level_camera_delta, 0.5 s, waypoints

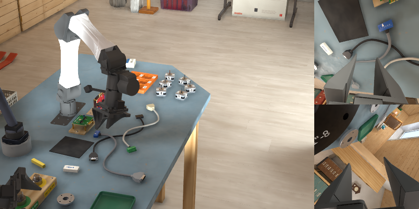R -314 832 1049, 87 32 36, -12 -58 81, 75. L -192 869 1527, -14 96 -25, 76 27 60, 43. Camera 943, 0 46 89, 100 0 0

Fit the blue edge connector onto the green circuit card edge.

L479519537526445511505
